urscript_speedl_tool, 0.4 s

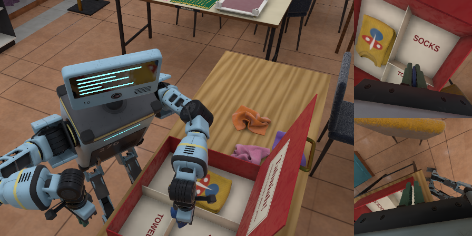R -311 1005 595, -2 100 1, -81 -2 59, 7. L 47 1060 647, 14 97 17, -21 20 -96, 8. Base. Camera 2056, 0 67 74, 100 0 0

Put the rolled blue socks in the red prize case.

speedl(in_tool([0.000, 0.000, 0.000, 0.00, 0.00, 0.00]), a=5) # right
rq_move(235) # right
speedl(in_tool([0.066, 0.000, 0.070, 0.12, 0.15, 0.69]), a=5) # left
rq_move(243) # left
set_base([0.000, 0.000, 0.000])
